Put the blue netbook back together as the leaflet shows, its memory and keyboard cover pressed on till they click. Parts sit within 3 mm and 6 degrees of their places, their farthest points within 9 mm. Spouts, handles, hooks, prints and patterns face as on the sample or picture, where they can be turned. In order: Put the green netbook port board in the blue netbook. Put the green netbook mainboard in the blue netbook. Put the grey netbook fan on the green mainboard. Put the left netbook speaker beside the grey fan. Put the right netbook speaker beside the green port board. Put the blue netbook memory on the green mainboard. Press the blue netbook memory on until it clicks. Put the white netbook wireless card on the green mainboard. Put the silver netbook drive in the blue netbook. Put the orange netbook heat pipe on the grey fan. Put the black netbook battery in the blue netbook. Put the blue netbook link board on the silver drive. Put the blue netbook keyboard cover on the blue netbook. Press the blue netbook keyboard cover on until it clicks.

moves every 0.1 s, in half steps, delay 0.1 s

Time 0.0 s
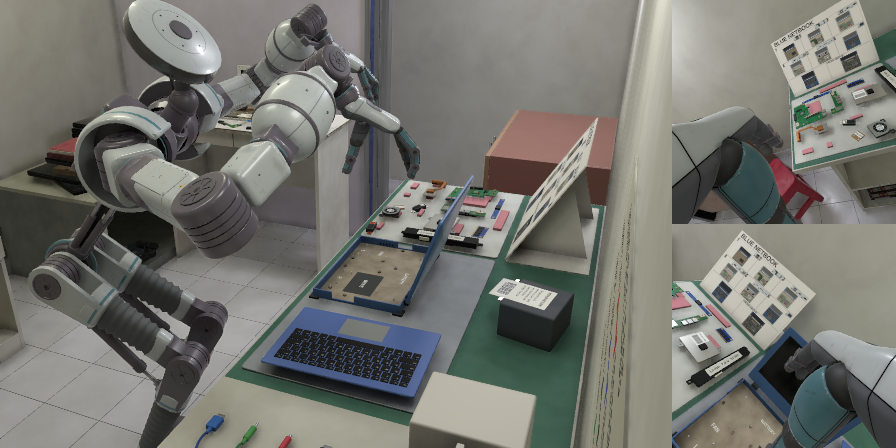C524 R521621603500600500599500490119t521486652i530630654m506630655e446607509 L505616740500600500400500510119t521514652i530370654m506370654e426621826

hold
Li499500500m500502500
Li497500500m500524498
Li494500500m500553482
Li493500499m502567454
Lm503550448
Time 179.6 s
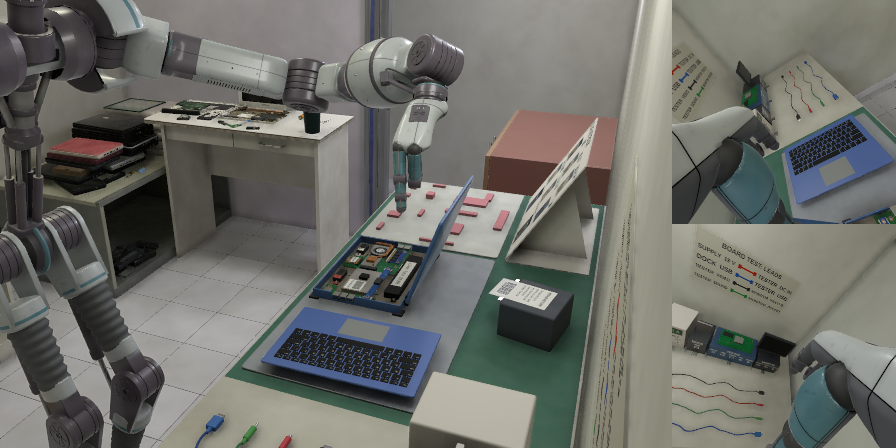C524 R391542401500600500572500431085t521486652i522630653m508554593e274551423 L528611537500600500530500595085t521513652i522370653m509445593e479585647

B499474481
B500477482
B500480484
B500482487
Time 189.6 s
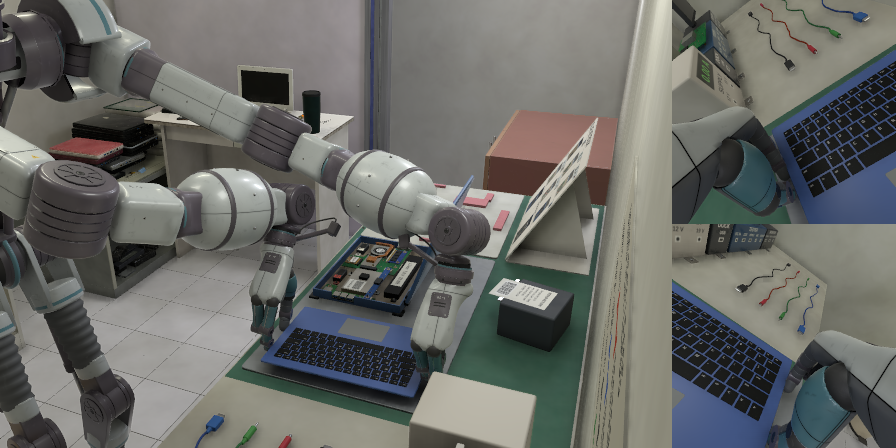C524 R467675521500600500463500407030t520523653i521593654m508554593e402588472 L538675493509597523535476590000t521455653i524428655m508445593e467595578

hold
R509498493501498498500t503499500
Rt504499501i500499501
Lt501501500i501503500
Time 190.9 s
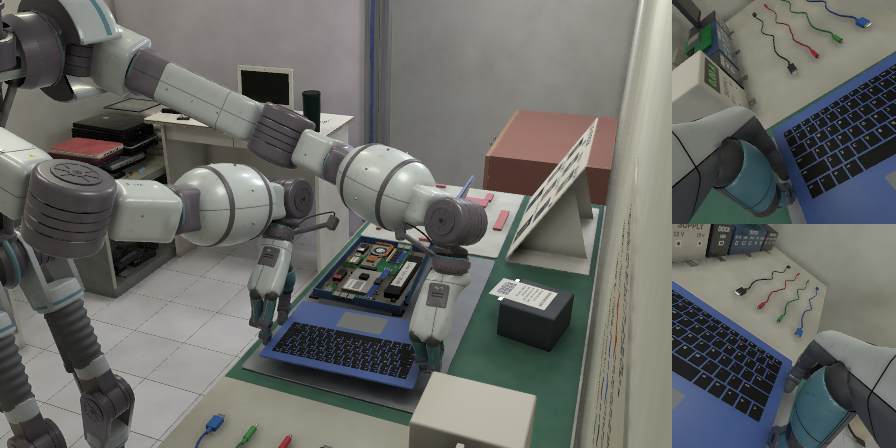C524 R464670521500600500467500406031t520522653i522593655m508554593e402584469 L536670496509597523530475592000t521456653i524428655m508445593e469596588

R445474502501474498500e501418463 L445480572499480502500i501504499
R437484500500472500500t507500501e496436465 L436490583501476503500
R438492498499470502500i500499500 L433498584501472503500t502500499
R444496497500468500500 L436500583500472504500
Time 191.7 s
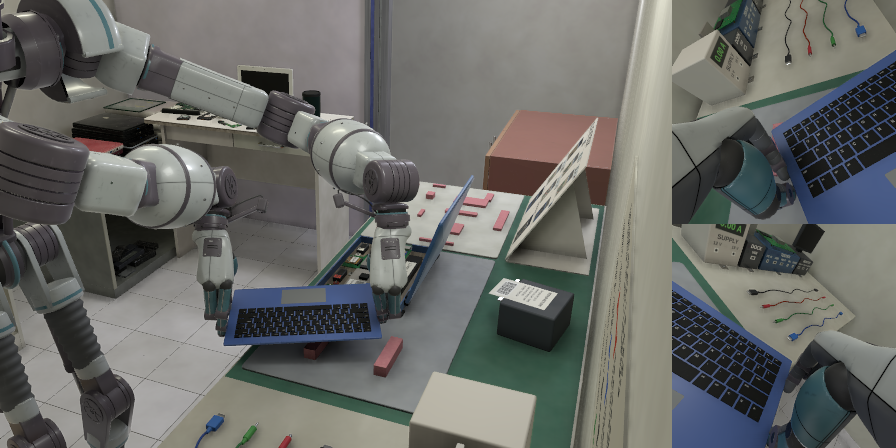C524 R441667524500600500509500400031t521522653i522592655m508554593e398568457 L517666532500597525490475596000t521455653i524428655m508445593e465600643

R512498523498474499500t508502500 L486502594499474502500t501491498i502511497
R520498521498476499500i500501500 L494504580500478504500i502509497m500500496
R525498517500480500500i500501501 L499502564501484503500i501507498m500500496
R523496509501488498500 L499500541501490503500t500498499i501505498m500500496
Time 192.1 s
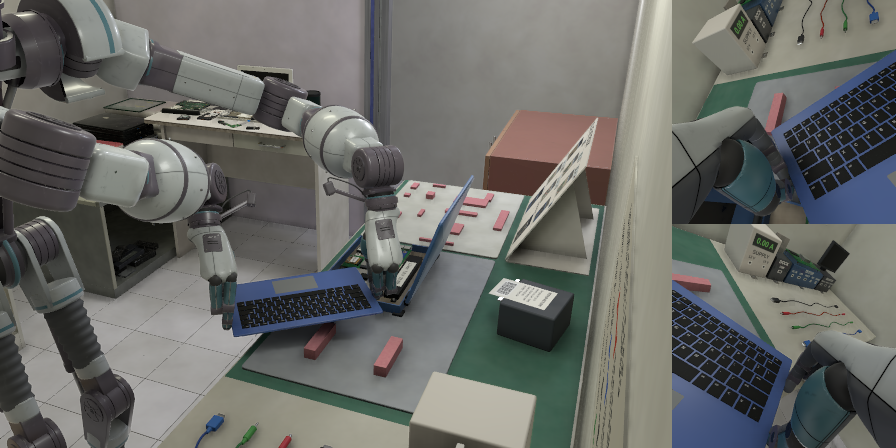C524 R443667529499600499527499404031t521522653i522593654m508554593e401565460 L516666550495597524474476593000t522449651i525432654m508446588e460596660

R517498506501494498500 L497500521501494503500t501500500i500503499m500500496
Rt509502499 L493502508t500501501i500502500m500500496
R509496501501500498500 Lt500502501i500502500m500500496
L492502498500502500500m500499498
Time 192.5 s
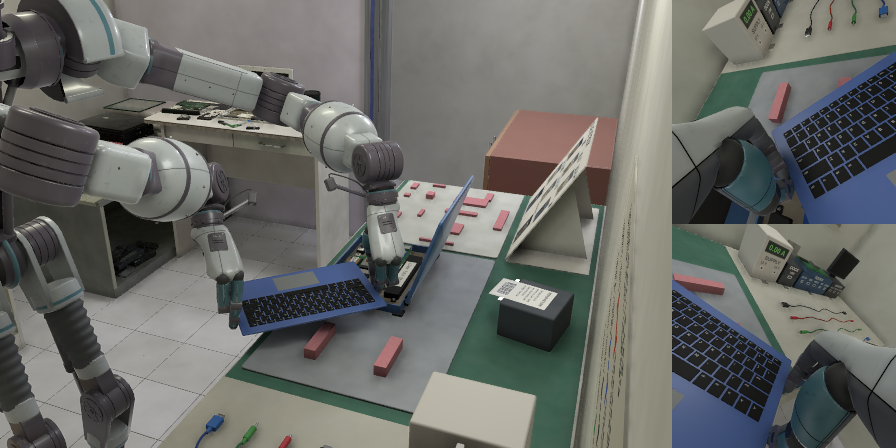C524 R444667530499600499531499405031t521523653i521593655m508554593e401564461 L517666553493597524470475592000t522450652i524430655m508446583e460595663

Lt500502500i500502499m500499500
Lt500503501i500501500m500500503
R511498502500500500500t509502501 L490502501499500502500m500501504
R514498504500498500500 L489502507499498502500i500501500m500501505
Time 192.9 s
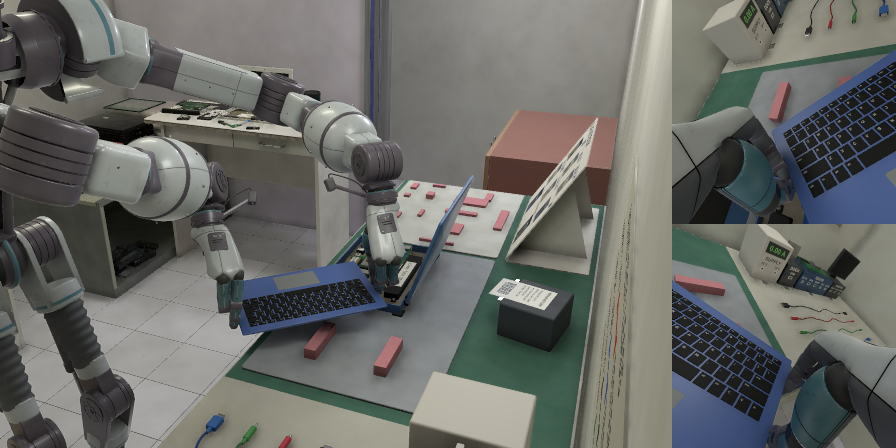C524 R444667530499600499531499405031t521523653i521593655m508554593e401564461 L517666554493597524470475592000t521453653i524427656m509446585e459595663

R521496508499492497500 L493502524499492502500m500500504
R532494512499486497500 L500500539499488502500t500501500m500500504
R546494516501480498500 L506500560499482502500
R559496519501476498500 L510502576499476502500m500500502
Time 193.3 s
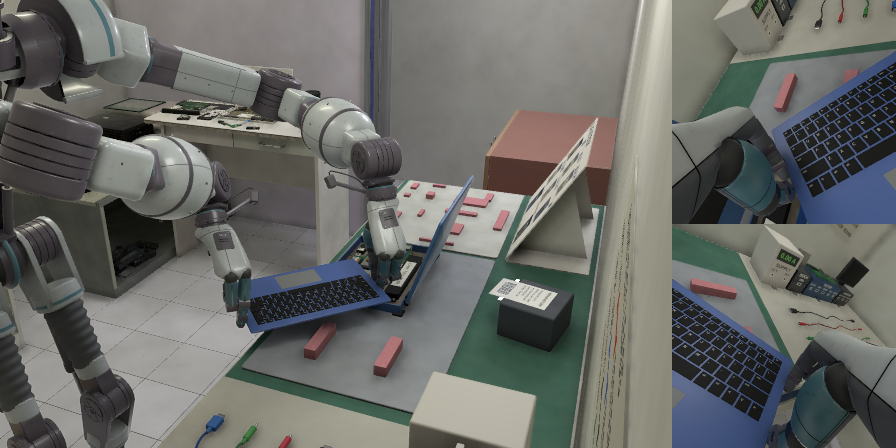C524 R449667531499600498541499409031t521523653i521594655m508554593e403562463 L519666563491597523460476588000t521453653i524426656m508446589e457592670

R568496522501472498500 L515502584500474500500
R576494525501470498500 L519500586500472500500i501503499m500500501
R582494526502468497500e505510510 L519500586499470502500t501501501m500500501e477460554
R587494526502468497500e500528504 L520502584499470502500
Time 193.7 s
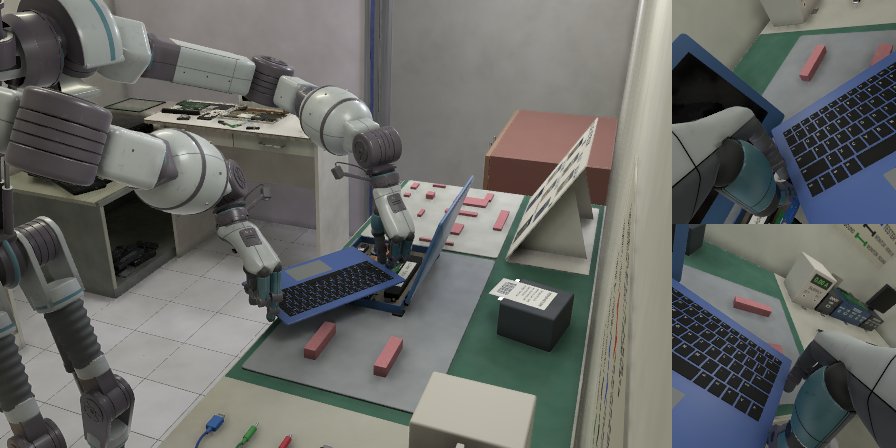C524 R463667536499600498560499420031t521523653i521594655m508554593e405560466 L524666582486597520441476577000t521453653i524425656m508446591e451585683

R590496528502468497500t510501500e499544506 L519502581499470502500t501501500
R595494532502466497500e499550509 L519498581498470499500
R596498539502466497500e496568514 L518504583498470499500
R599496545502468497500e494582522 L520504584499470502500m500500501
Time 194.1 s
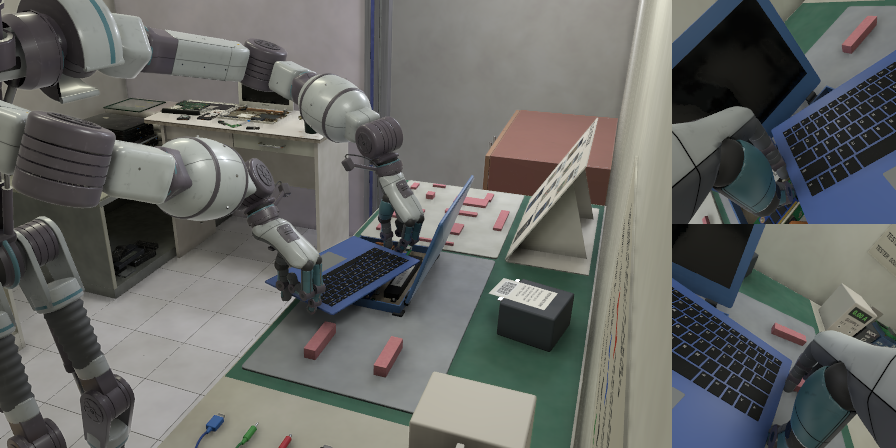C524 R482667542499600498578499437031t521523653i521593655m508554593e404571468 L529667602482597516424476560000t521454653i524425656m508446591e446577692

R601498549503468495500e497588536 L521504582499470502500
R601504554503468495500e499588548 L522508581500472500500i501504499
R591506550503472495500e501580557 L522512569498476499500i501505499m500500499
R577508546502480497500e500568558 L518512555498480499500t501500500
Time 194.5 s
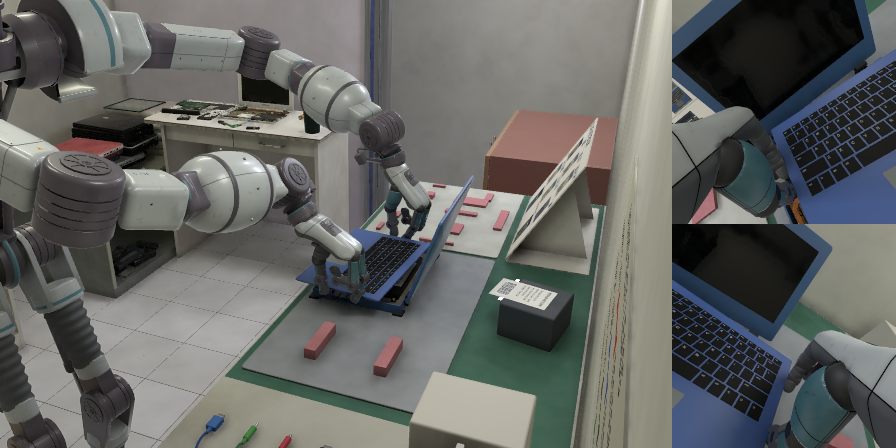C524 R502668551499600498590500457031t522522653i521593655m508554593e404588477 L535668620479597511412476542000t521454653i524425656m508446592e442571697

R548516533502488497500e499550544 L509518531m500500498
R520516521t509502500 L502518508500498500500
R505508510 L500510493
R502502508 L497504489
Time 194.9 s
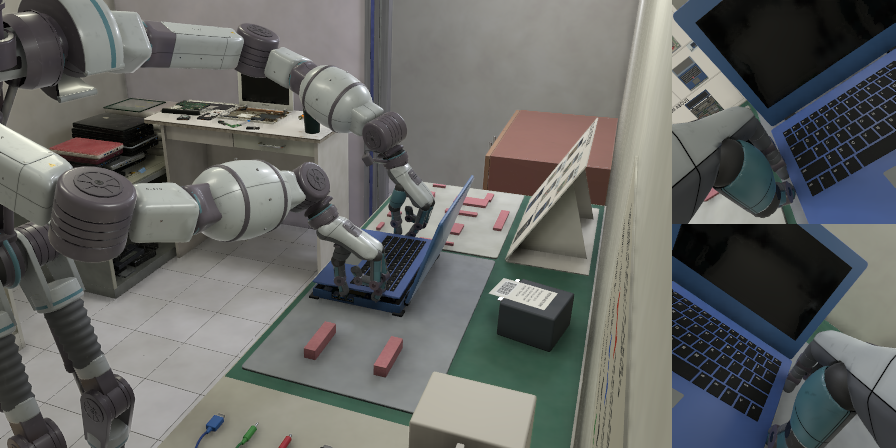C524 R508672554500600498592499462031t522522653i521593655m508554593e404595483 L537671626478597510410476537000t521454653i524426656m509446590e442571698

hold
Rt508503499 Li500503499m500500501
Ri500499499 Lt500501501
R504500512 L497504489497502501500
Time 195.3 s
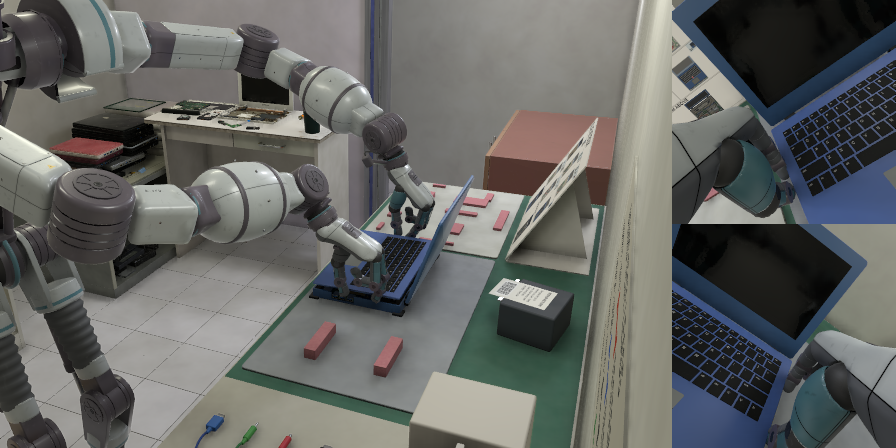C524 R508672554501600498592499462031t522523653i522593655m508554593e404595483 L537672626478597511410476537000t521454653i524426656m508446591e442571698

R506504513500502500500 L498508485498502503500
R504504512t505501500 L498510485i501504499
R504502512t502504500i500497500m500500499 L498508485
R502502513t502507500i501494500m500499496 L497508486
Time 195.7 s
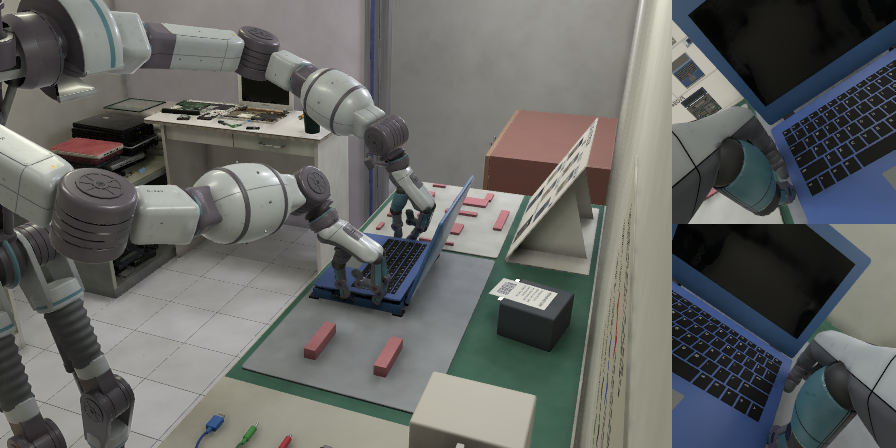C524 R509673554500600498592499461030t520523653i522593654m508554593e404596484 L537673625477597510410475536000t521454653i524425656m509446591e443573697

R502504513t502509499i501492499 L496508488
R502506513i501492499m500500496 L496506488
R502504513t503504500i501495500m500500496 L497506486m500500501
R500504512t502500500i500498500m500500496 L497506486
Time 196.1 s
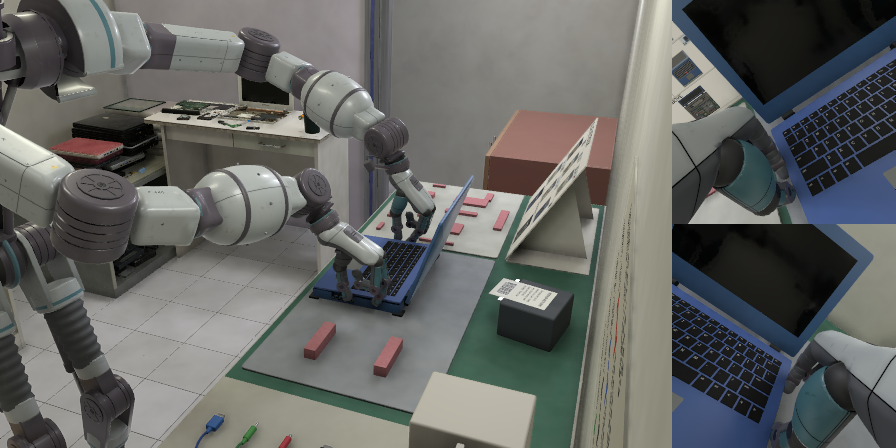C524 R509675554500600498592499460024t519528652i522590654m508554588e404596485 L537675625477597511410475536000t521455653i524426656m508446591e443573696

R500502512t503499501i500499500m500500496
Rt503499501i500499500m500501498 L496502488
R502500513t503498501i500500501m500501500
Rm500500502
Rm500500503
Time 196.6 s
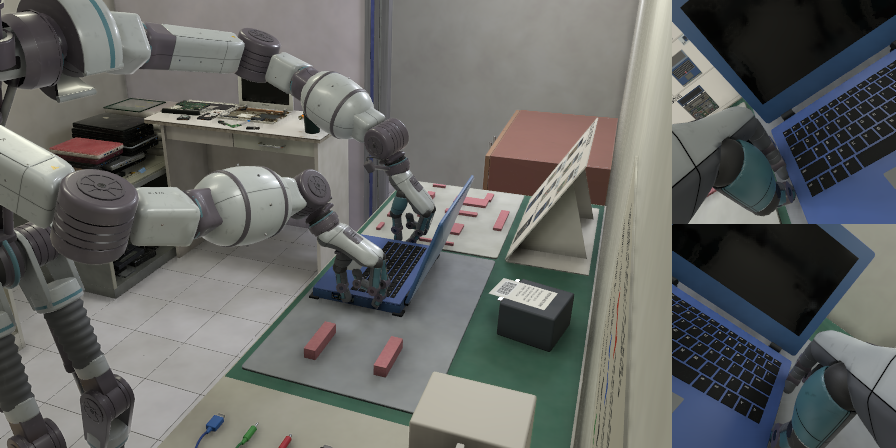C524 R509675554500600498592499460027t519526653i522592655m508554586e404596485 L537675625477597510410475536000t521455654i524426656m508446592e443574696

Rt503498500i500500499m500500503
R499500502t503497500i500501499m500500503 L499502497t500501499i500502499
R493500491t503495500i500503499m500500503 L505502508t501503500i500500499m500500501
R493494489t502494500i500505500m500500503 L505496510t501504500i500498500
R495486490t501495500m500500503 L504486509499502497500
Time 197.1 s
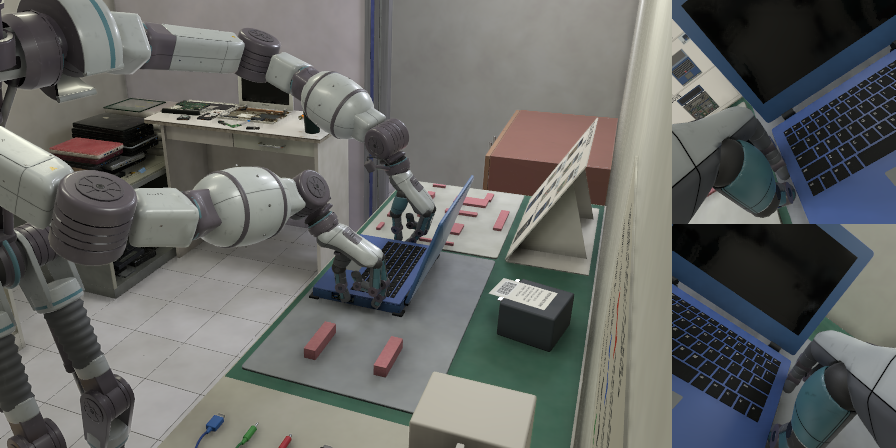C524 R508675553501600498592499461031t521523653i522594654m508554590e403596483 L538675626477597510411475537000t521456653i524427655m508446592e443573696

R496476495502498501500m500500503 L501476505494502487500i500498500
R494470499503496502500 L497474501488502477500t500501500
R498470511 L491474492485502470500
R504478524 L484478481487502471500
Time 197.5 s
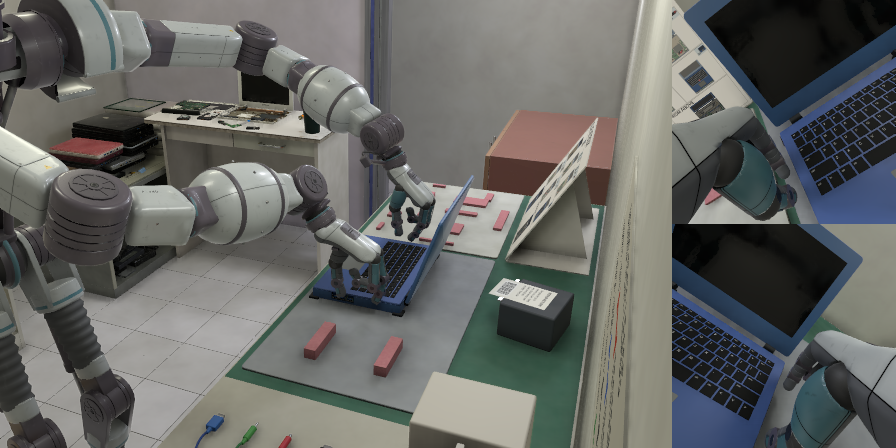C524 R507670552500600500593500463036t521519653i522597655m508554593e404593480 L539670627489599505409488539003t522459653i524425655m508446593e439565702

R503494537502500501500 L474490473491502480500
R499506541 L468504472
R499512532 L476514478
R501512517 L489514487
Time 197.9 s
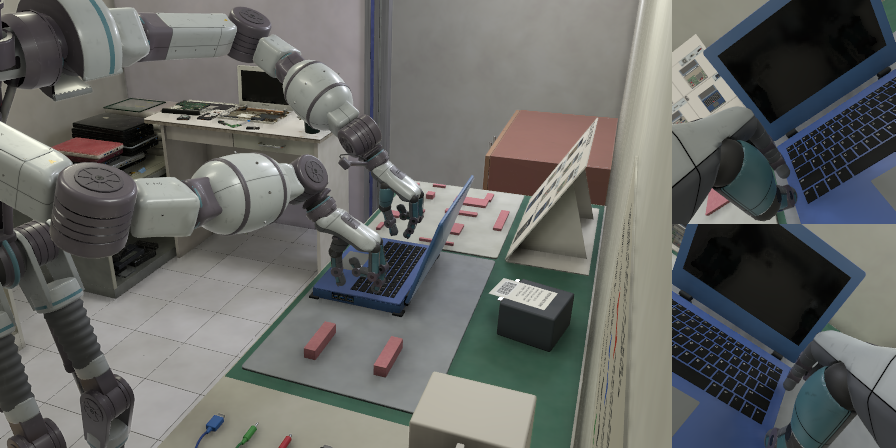C524 R507669560500600501593501463036t521519653i522597655m508554593e406594486 L533669621501600499409501541003t522459653i524425655m508446593e437562704

R501510505 L497510493
hold
hold
hold
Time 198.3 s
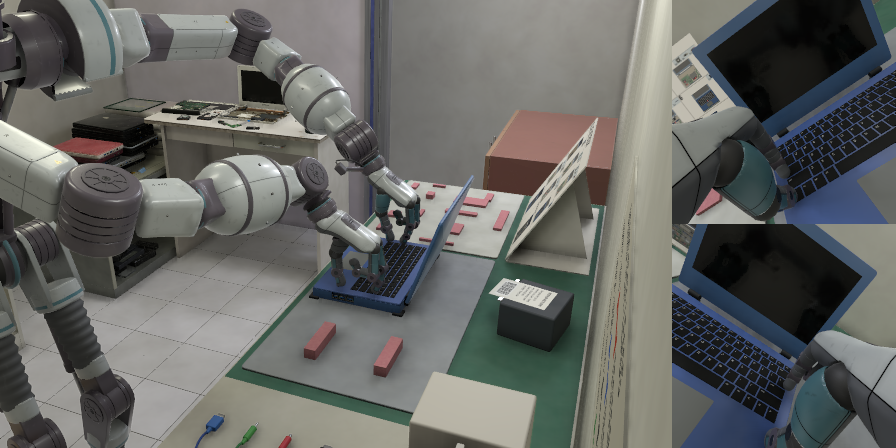C524 R508670562500600501593500463036t521519653i522597655m508554593e406594487 L532671620501600499409501541003t522459653i524425655m508446593e437563704

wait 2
R501502498 L500502500
R500508500 L500508500
R500512500 L500512500
R500514500 L500514500
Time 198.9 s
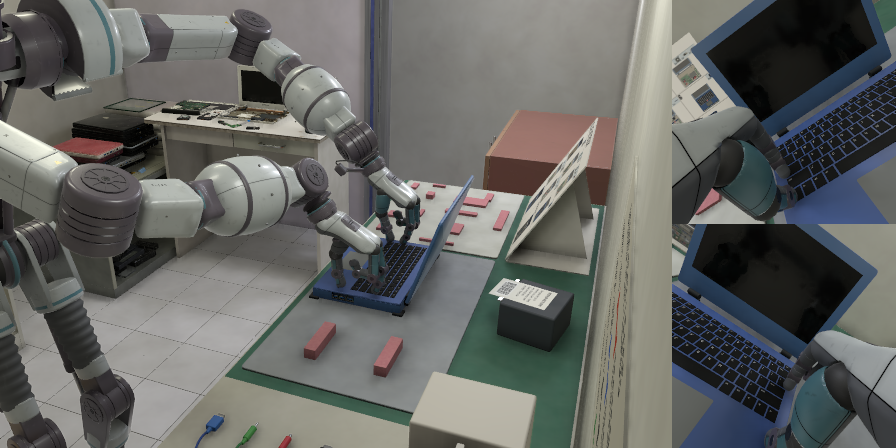C524 R508671561500600501593500463036t521519653i522597655m508554593e406595487 L532672620501600499409501541003t521459653i524425655m508446593e437563704

R500516500 L500518500t500501500
R500518500 L500520500
R502520501
L502522501
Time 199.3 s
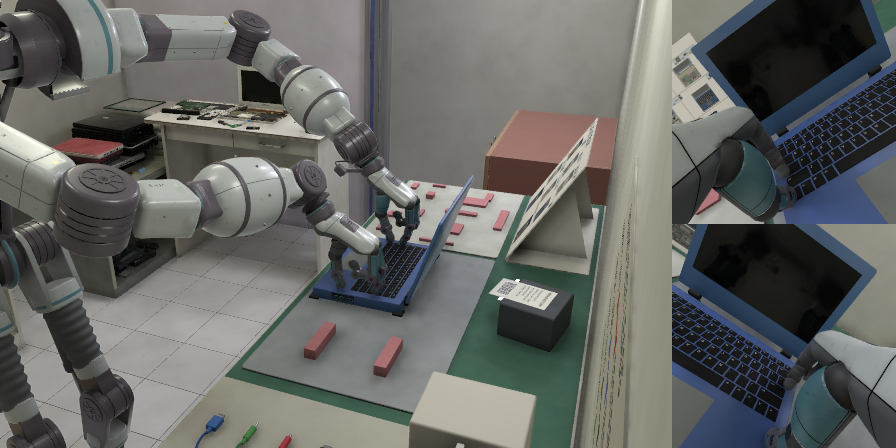C524 R507671562501600501593499463036t521519653i521598654m508554593e405595487 L532672620501600499409501540003t521458653i524425655m508446593e437564703

hold
Rt500499501 Lt501502501
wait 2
R503490499t501498501 L502494501t501503501
R501462498 L501466503
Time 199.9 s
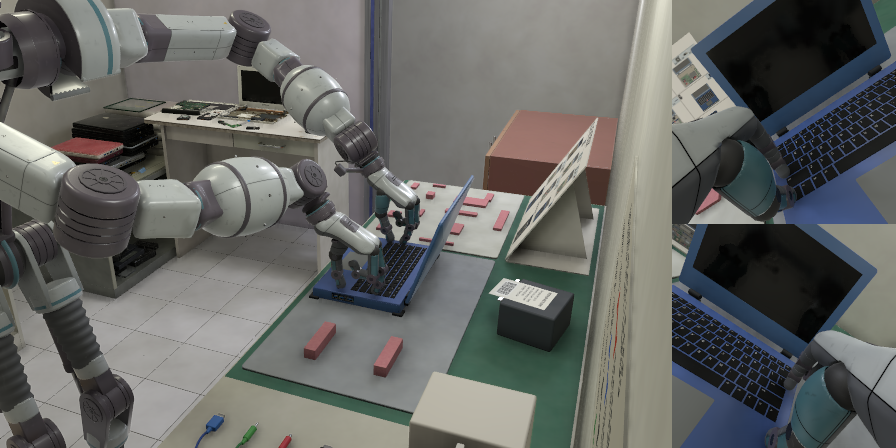C524 R507671562500600501593500463037t521519654i521598654m508554593e406595487 L532671620500600499409500541004t521459653i524424655m508446593e437563704

R497438498t501499500 L500442504500498500500
R483434497t500499499i500502500 L492434509i500498500
R470444496499500502500t500495499i500505500 L480444521t500504500i499495500
R463448492t500492499i500509500e494482471 L477446531t500507499i499492500
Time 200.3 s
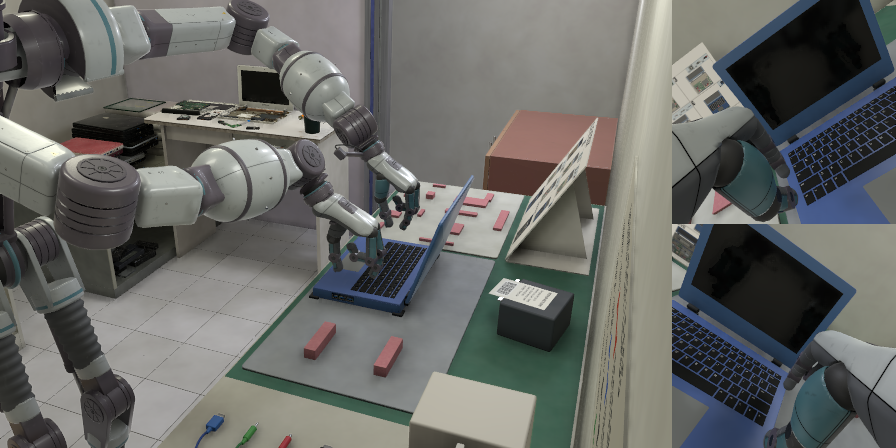C524 R504658561500600500593500463039t522517653i522599655m508554593e406588482 L531659622500600500408501540007t522461654i524423655m508446593e434554707

R457452490499502502500t500489500i500511500 L474448543501498503500t499510499i498490500
R451456489t500489500i500511500 L470454550t500511500i499489500
R451462492t500488500i500511500 L470462545t500512500i499488500
R456472492498500503500t500489500i500511500 L474472536t500512500i499488500
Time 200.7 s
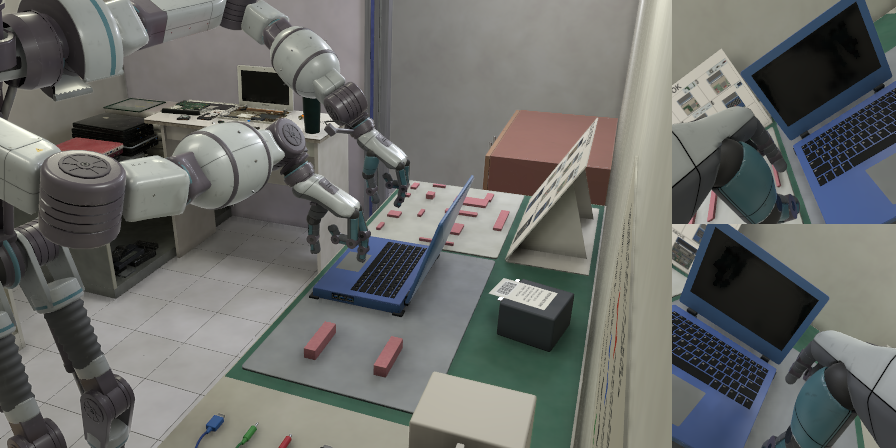C524 R494648559500600500592500462059t521504653i521613655m508554593e404584473 L525648632500600500408500539025t521474653i522410655m509446593e427537711

R474486496t500488500i500511500 L486486520t500512500i499488500
Rt500491500i500505500 Lt500510500i499491500
Ri500504500 Lt500506500
L503504499502500501500
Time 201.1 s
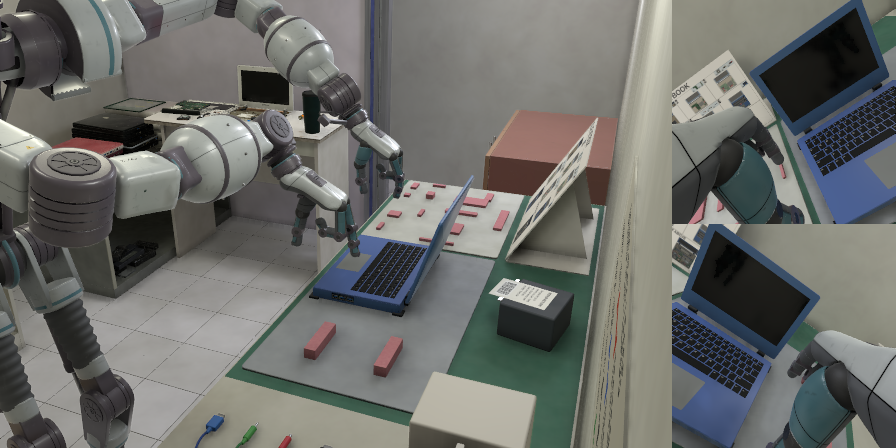C524 R491646558499600499592501462077t521491653i521622655m508554593e403583472 L523647635499600500408500539044t521486653i521398655m509446593e425533711

hold
hold
R498500499
hold
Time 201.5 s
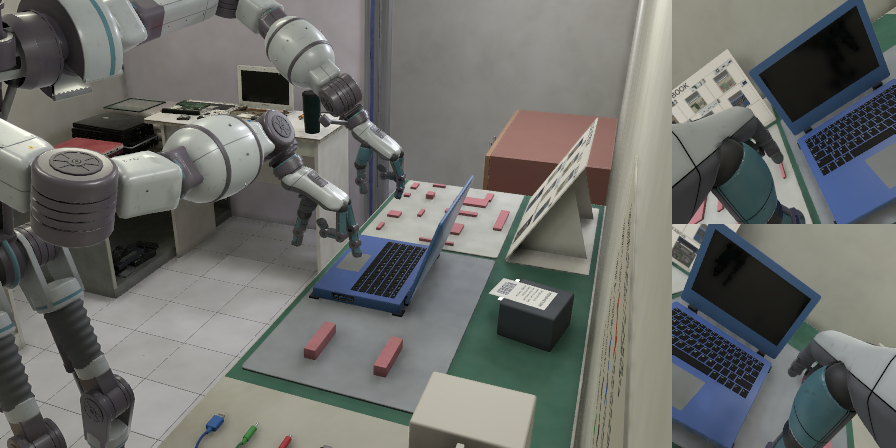C524 R491646558499600499592501462078t521491653i521625654m508554593e403583472 L523646635499600500408499539045t521487653i521397655m509446593e426533711

L502504501
hold
hold
hold
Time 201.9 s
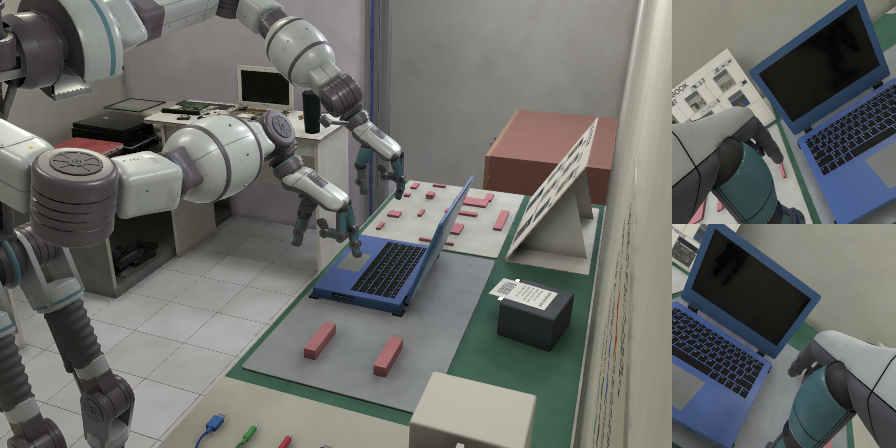C524 R491646558499600499592501462078t521491653i521625654m508554593e403583472 L523647635499600500408499539045t521487653i521397655m509446593e426534711

hold
hold
hold
hold
hold
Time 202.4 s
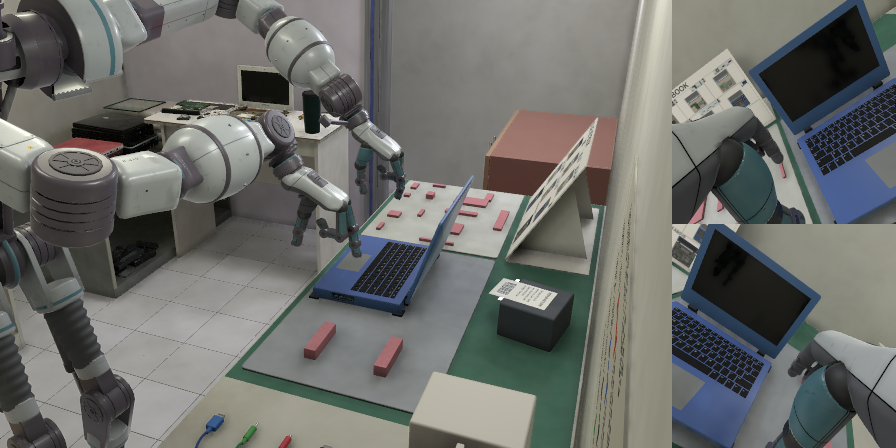C524 R491646558499600499592501462078t521491653i521625654m508554593e403583472 L523647635499600500408499539045t521487653i521397655m509446593e426534711

hold
hold
hold
hold
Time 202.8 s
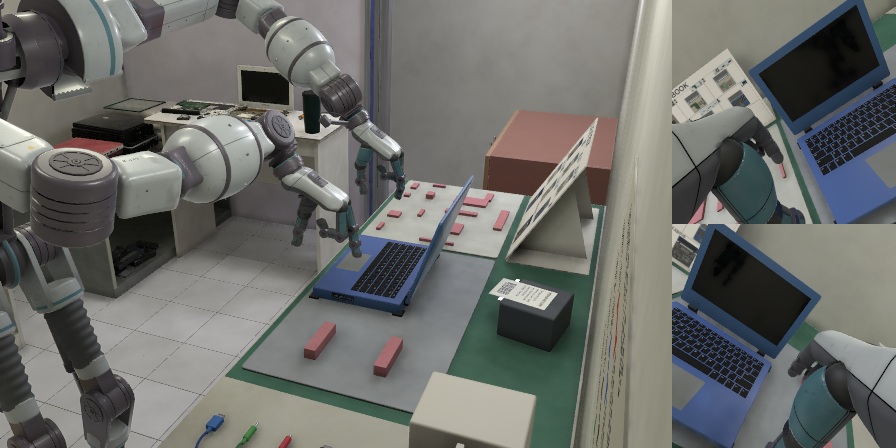C524 R491646558499600499592501462078t521491653i521625654m508554593e403583472 L523647635499600500408499539045t521487653i521397655m509446593e426534711

done
